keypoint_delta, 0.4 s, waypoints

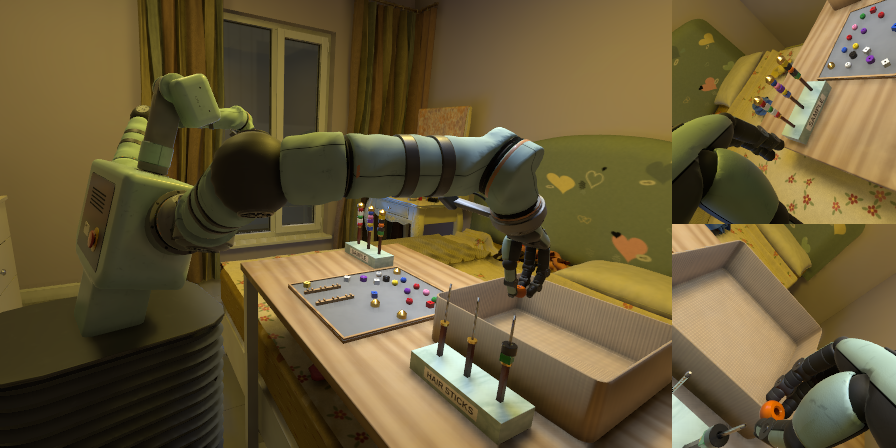R 277 199 485, 0 100 0, 88 0 48, 12, tips 14 26 104, 18 52 106, 3 50 105. L -238 131 1264, 0 100 0, -100 0 -4, 81, tips 13 10 103, 18 -89 104, 3 -90 105. Base. Camera 1209, 1 23 97, 100 -5 0

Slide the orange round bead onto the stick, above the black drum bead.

R502527500508500505487500494t501510497i500493498m500496498 L500500500 B500500500
